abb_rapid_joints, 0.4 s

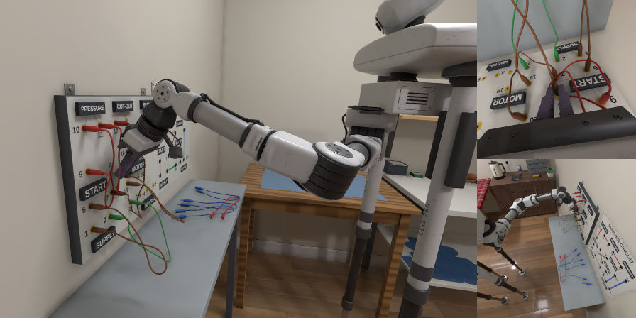R joints -60 87 71 88 -75 -76 -18, 893 161 1048, 56 -7 -82, 13 99 1, 10. Torso joints 644. Base. Camera 615 773 1247, 0 -97 -24, -100 -1 6
MoveAbsJ [-60.5,87.0,70.9,88.1,-74.9,-76.4,-18.3], vmax, fine, tool0;
g_MoveTo 10.3;
Set_torso [644.4];
Set_base [0.0,0.0,0.0];

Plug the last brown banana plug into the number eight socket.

MoveAbsJ [-59.8,87.5,71.5,86.8,-75.3,-75.7,-18.0], vmax, fine, tool0;
g_MoveTo 0.0;
Set_torso [645.3];
Set_base [-0.2,0.0,0.0];
